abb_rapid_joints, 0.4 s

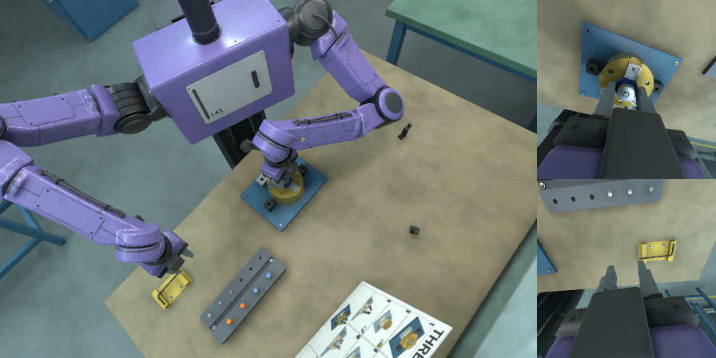R joints 162 49 6 127 -46 -66 28, 400 -311 131, 0 0 -100, 45 -89 0, 40. L joints 52 23 113 128 -51 -153 -173, 308 25 97, 0 0 -100, 49 -87 0, 39. Torso joints 784. Base. Camera 678 -67 898, -44 6 -90, 43 89 -15
T_ROB_R: MoveAbsJ [162.3,48.9,6.1,126.6,-45.8,-66.1,28.4], vmax, fine, tool0;
T_ROB_R: g_MoveTo 39.7;
T_ROB_L: MoveAbsJ [51.7,23.0,112.9,128.5,-51.1,-153.4,-173.4], vmax, fine, tool0;
T_ROB_L: g_MoveTo 39.2;
Set_torso [784.0];
Set_base [0.0,0.0,0.0];

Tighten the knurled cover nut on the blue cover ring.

T_ROB_R: MoveAbsJ [162.2,48.9,6.1,126.6,-45.9,-66.0,28.4], vmax, fine, tool0;
T_ROB_L: MoveAbsJ [57.1,24.7,108.5,128.3,-56.1,-142.8,-143.8], vmax, fine, tool0;
Set_base [0.1,0.0,0.0];
